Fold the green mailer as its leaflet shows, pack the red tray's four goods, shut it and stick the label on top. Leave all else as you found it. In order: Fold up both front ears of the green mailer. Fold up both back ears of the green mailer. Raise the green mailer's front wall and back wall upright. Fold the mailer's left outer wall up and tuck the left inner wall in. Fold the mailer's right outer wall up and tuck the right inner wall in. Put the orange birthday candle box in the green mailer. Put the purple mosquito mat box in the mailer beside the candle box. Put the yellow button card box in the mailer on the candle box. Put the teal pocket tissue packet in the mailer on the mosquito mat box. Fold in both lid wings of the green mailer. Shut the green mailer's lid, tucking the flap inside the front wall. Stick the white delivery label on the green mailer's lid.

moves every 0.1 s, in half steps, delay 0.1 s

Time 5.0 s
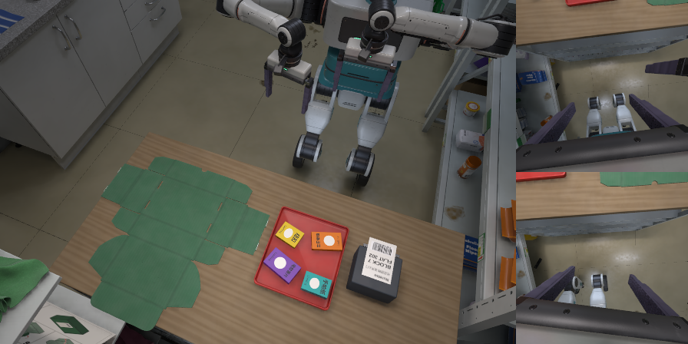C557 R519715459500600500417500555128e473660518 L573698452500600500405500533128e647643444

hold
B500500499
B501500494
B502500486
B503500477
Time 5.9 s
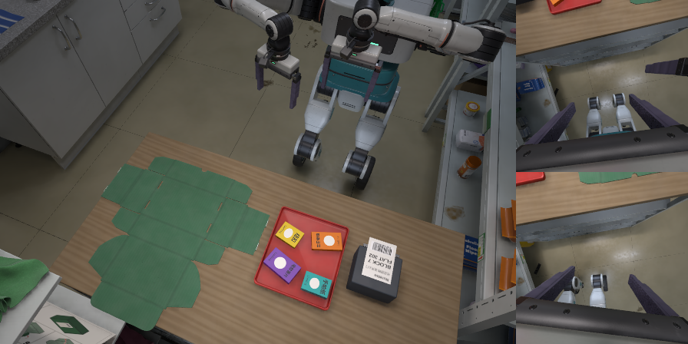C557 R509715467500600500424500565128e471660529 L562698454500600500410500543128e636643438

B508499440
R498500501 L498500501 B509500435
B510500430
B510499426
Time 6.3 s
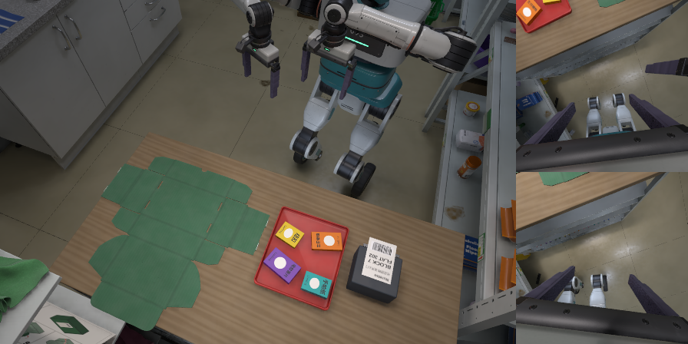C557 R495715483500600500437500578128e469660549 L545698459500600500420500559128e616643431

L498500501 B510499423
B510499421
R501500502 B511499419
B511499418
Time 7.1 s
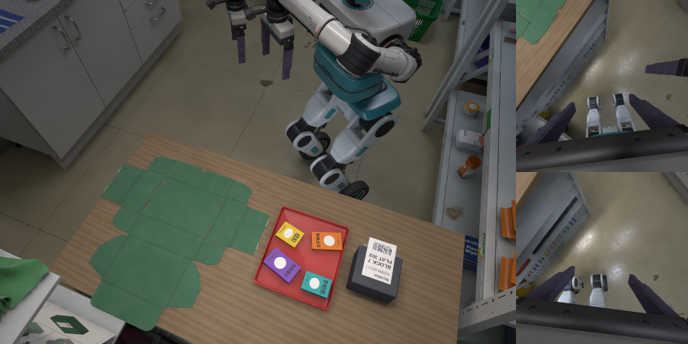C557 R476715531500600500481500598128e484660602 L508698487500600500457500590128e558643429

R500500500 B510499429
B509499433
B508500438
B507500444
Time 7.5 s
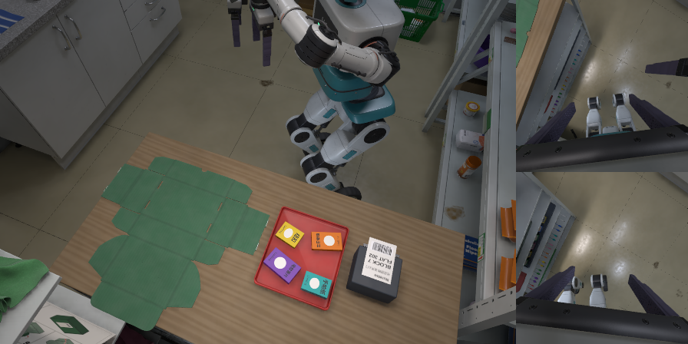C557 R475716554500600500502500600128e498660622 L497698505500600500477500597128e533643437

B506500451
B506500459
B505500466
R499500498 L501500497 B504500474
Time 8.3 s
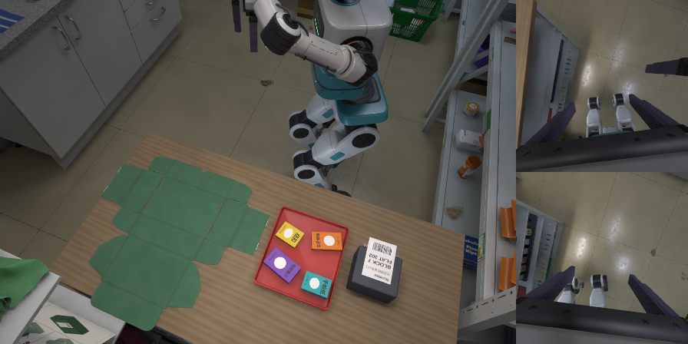C557 R478716574500600500521500598128e516660638 L491698521500600500496500600128e511643450

B519500500
B530500500
B540500500
B549500499
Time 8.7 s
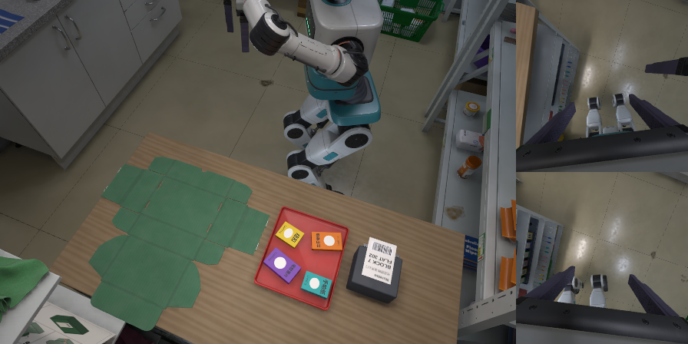C557 R468715574500600500521500598128e508660638 L481698521500600500496500600128e503643449

B555499499
B560499499
B564500499
B566500499
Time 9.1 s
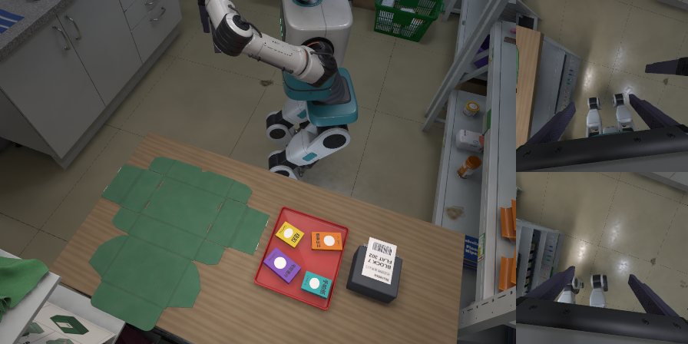C557 R443715573500600500521500598128e485660637 L456698520500600500496500600128e480643449

B567500499
B566500499
B563500499
B558500499
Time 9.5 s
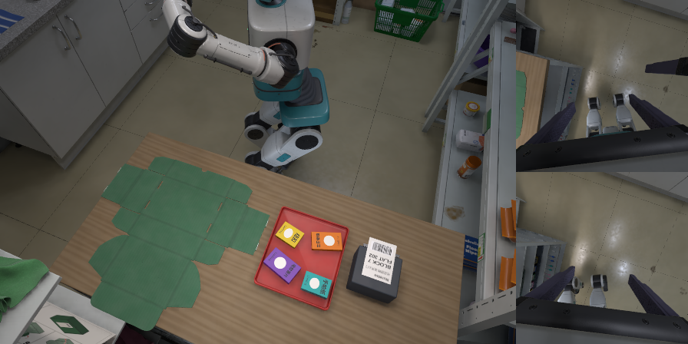C557 R414716573500600500522500598128e456660636 L427698520500600500496500600128e450643448

B552500499
B545500499
B537500499
B528500500
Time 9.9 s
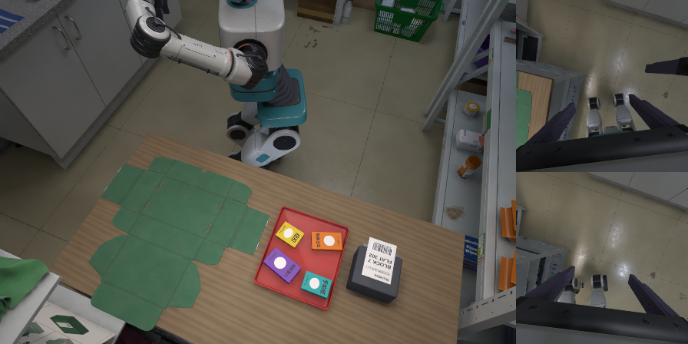C557 R390716572500600500522500598128e429660636 L403698519500600500497500600128e422643447

B517500500
B507500500
B502500504
B501500511
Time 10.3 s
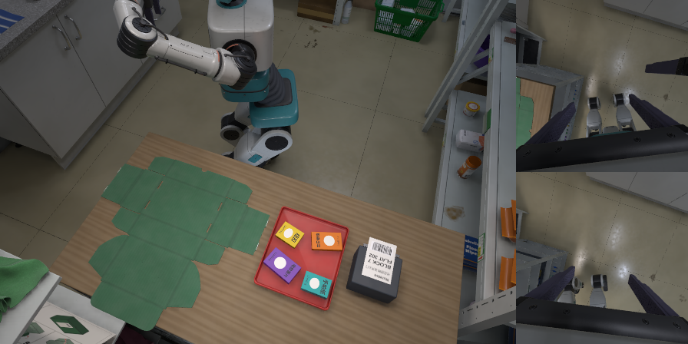C557 R386716572500600500521500598128e424660635 L398698519500600500496500600128e418643447

B502500520
R499500498 B504500528
B506500536
L499500498 B507500544
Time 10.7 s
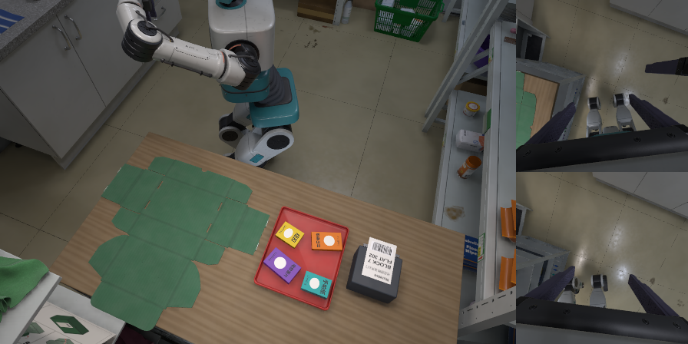C557 R382715564500600500515500599128e417660632 L398698512500600500490500599128e421643443

R499500498 B508501552
B509501558
B509500563
B510500568
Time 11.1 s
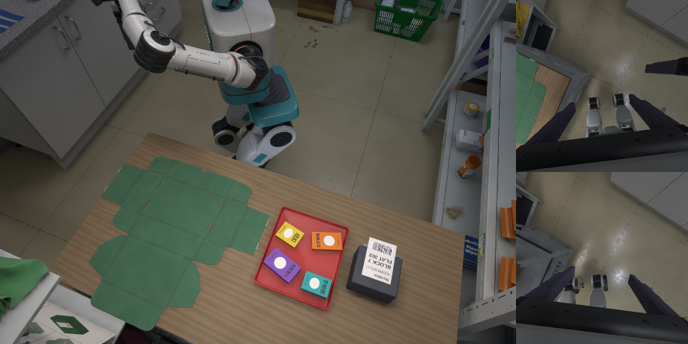C557 R372715542500600500496500600128e393660613 L398698494500600500471500596128e435643430

R500500500 B511501573
L501500497 B511501577
B511501579
B511501581
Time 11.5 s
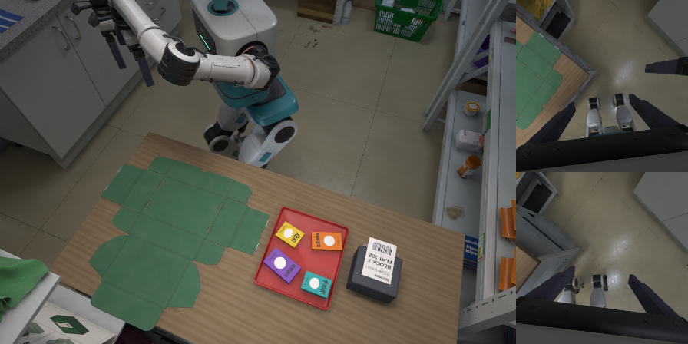C557 R367716517501600500476500597128e375660595 L402698475500600500452500588128e448643421

B512501582
B512501581
B512501580
B511501579
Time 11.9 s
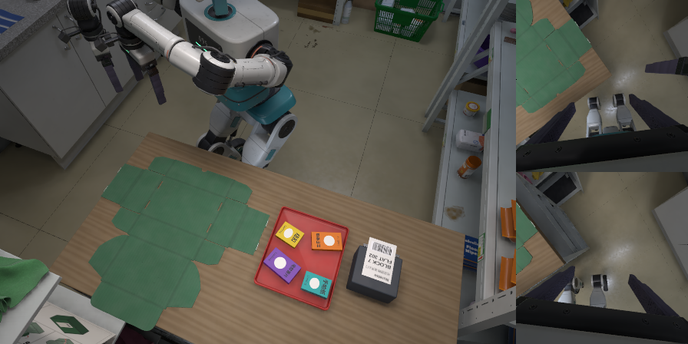C557 R367716486501600500453500588128e357660563 L411698454500600500432500574128e470643413

B511501576
B510500572
B510500567
B509501562
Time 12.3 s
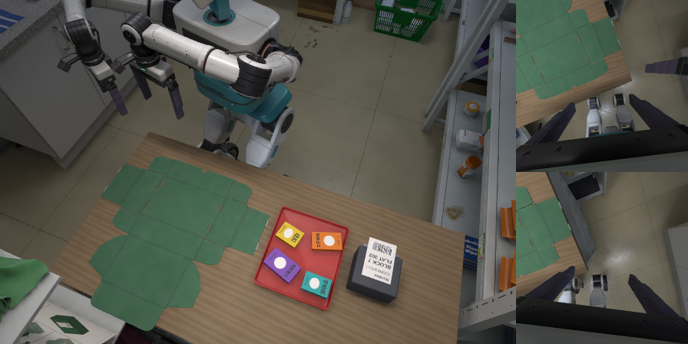C557 R375716458500600500434500575128e346660530 L425698437499600500417499556128e492643410

B508501556
L500500500 B507500549
B506500542
R498500501 B505500535
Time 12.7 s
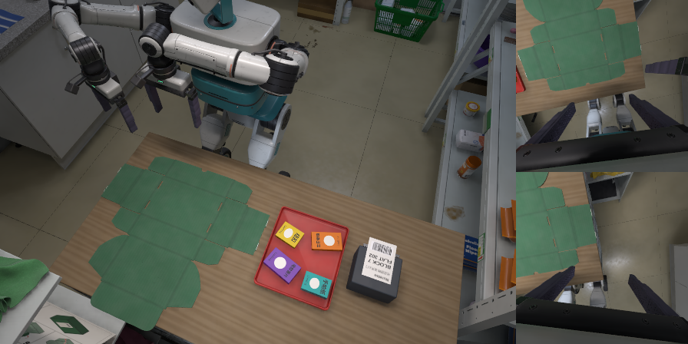C557 R385715438500600500422500562128e344660500 L438698426499600500409500541128e511643412

B504500527
L498500501 B503500518
R497500504 B501500509
hold
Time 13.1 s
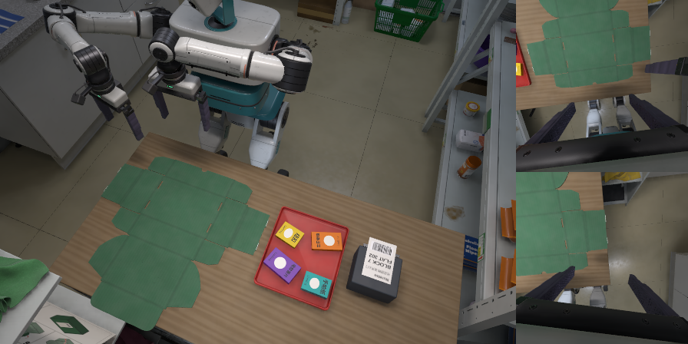C557 R389715431500600500418500558128e345660491 L442698423500600500406500535128e516643413

hold
hold
hold
hold
R504522495500494500460 L528526480500500500460
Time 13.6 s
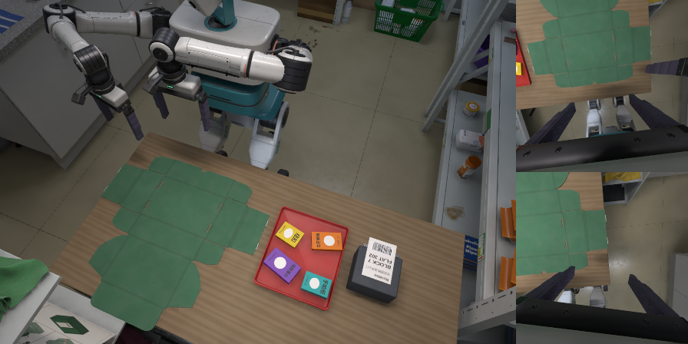C557 R389715432500600500418500557128e344660491 L442698423500600500406500535128e516643413

R510546490500490500460 L557554459500500500460
R514556488500488500460 L570566449500500500460
R512554489500488500500 L567562451500500500460
R510554490500488500460 L566562454500502500460e571536488
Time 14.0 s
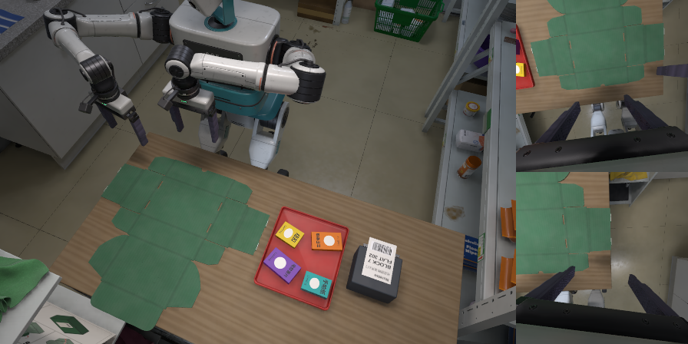C557 R390723430500600500415500552118e344663489 L452707416499600500406500535094e527649409

R511554487498488501460 L567562451502502499460
R514552488498488501460 L568562450502500499460
R512552489500488500460 L567562451499500498464
R510552490500488500462 L568562453
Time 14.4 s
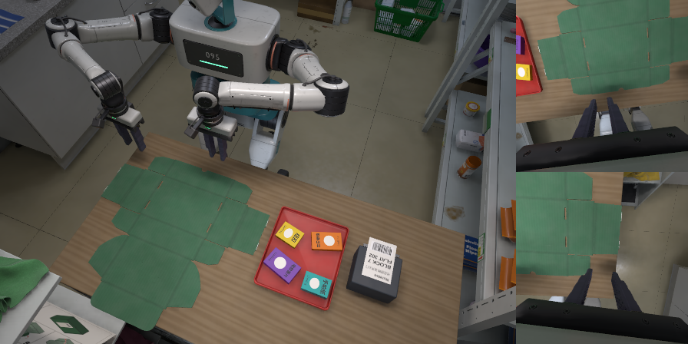C557 R393735428500600500410500544038e345668485 L467721405499600501407499536016e542658407

R510550490499490498500e506514485 L566562454
R509544492500492500500 L565562452
R506536494 L565562452e554532515
R503532498 L561562454e548526517
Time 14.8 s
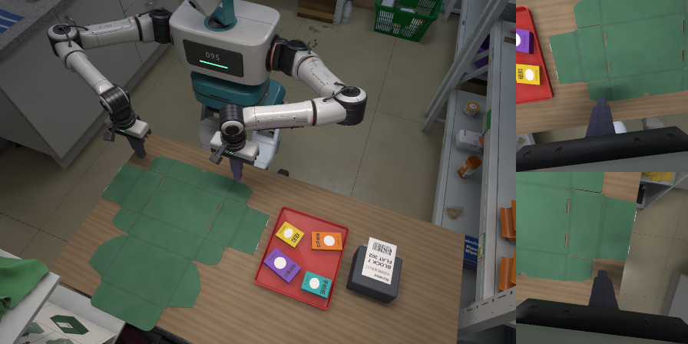C557 R395747425500600500407500537000e346673481 L484737394500600500407500536000e558669410

R502526499 L555560463
R502520499 L531556478
R502516499 L509550492
R500512500 L501536497
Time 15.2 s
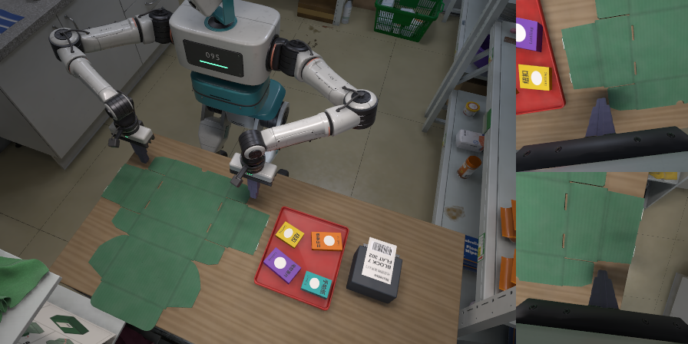C557 R396752425500600500407500537000e346674480 L493748388500600500407500536000e563673412

R500510500 L499524498
L500512500
hold
hold
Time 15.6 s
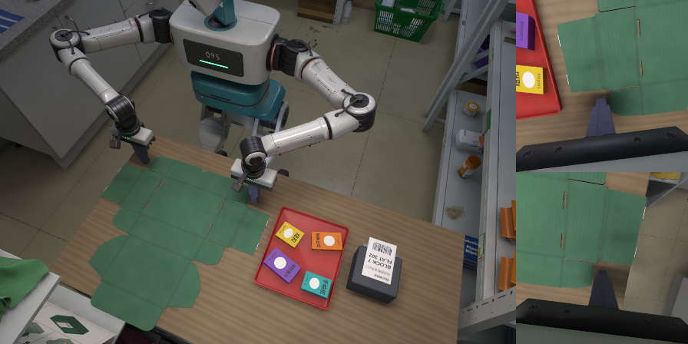C557 R396753425500600500407500537000e346675480 L493753387500600500407500536000e563675411

R508504498 L492504502
R515502494 L487500505
R518500492 L483500507
R512500498499498498500 L486500508
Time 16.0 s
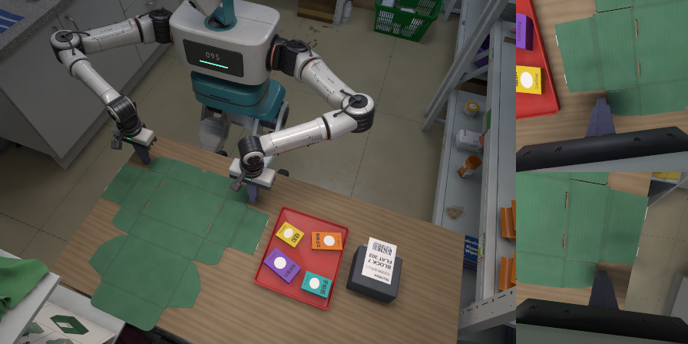C557 R397753424499600500407499537000e347675479 L491753388500600500407501536000e562675411

R504500516 L489500522
R497500536 L491500542
R495500553 L492500559
R494500558 L490500565
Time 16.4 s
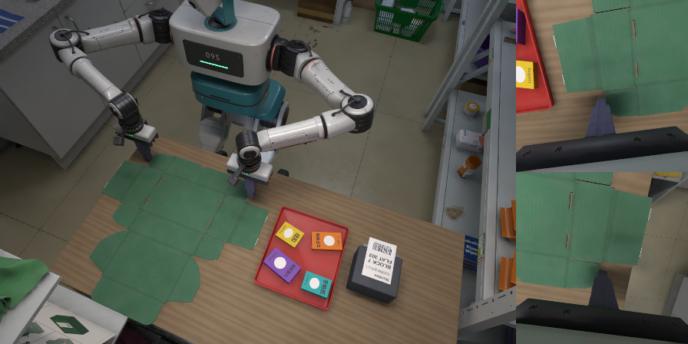C557 R398753431500600500407500536000e345675483 L490753395501600499407501536000e562675411

R494500554 L491500562
R494500547502498499500 L493500552e498490501
R493500529 L499500531e504494503
R492500514 L506500510e512500505
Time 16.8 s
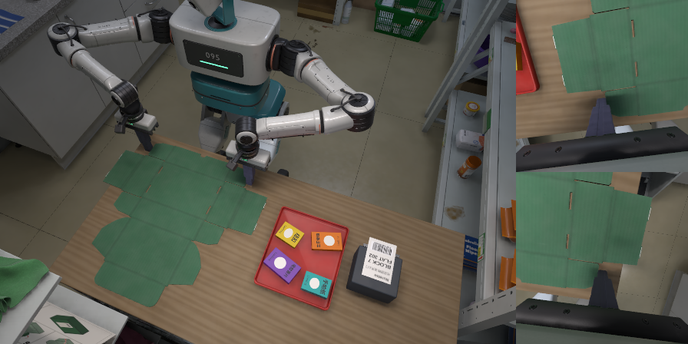C557 R396753440500600500406500535000e341676490 L488753405500600499407501536000e562674411

R493500504500500500500
L503500498
L502500499500498500500
hold
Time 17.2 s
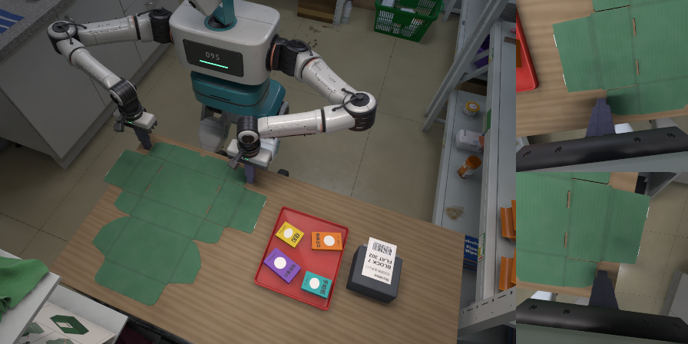C557 R395753441500600500406500535000e341676492 L489753405500600500407500536000e563674411

L500500500
hold
R501500497 L496500497
R503500494 L493500495
R508500493 L490500499
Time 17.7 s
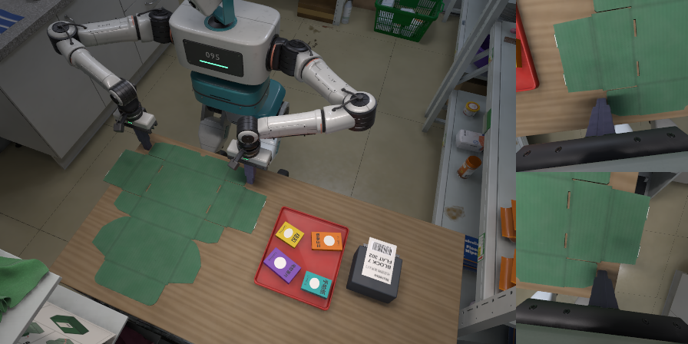C557 R395753440500600500406500535000e341676491 L489753405500600500406500535000e563674411

R509500495 L490498503
L493492504
L493482504
L490474503
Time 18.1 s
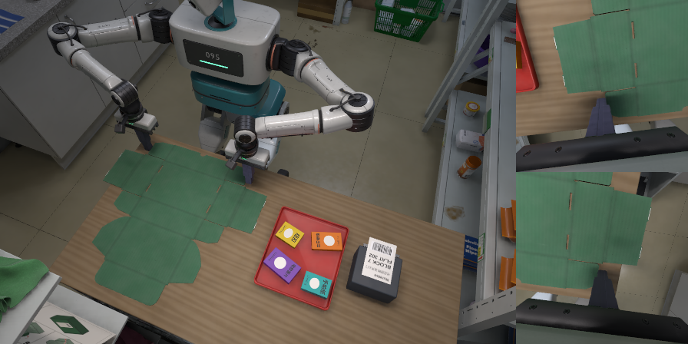C557 R396753440499600500407499536000e341675490 L488752405501600500406501535000e561674410

L487466505
L481460506
L472456511
L460456515502500503500
